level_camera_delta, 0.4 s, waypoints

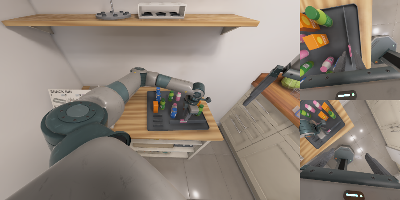R 386 260 183, 0 100 0, 71 0 -71, 128. L 257 623 408, 0 100 0, 2 0 -100, 30. Base. Head 45 47. Camera 716, 0 73 68, 100 0 0

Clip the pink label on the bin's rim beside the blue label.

R500500500 L500544499501500501500 B500500500 E499500
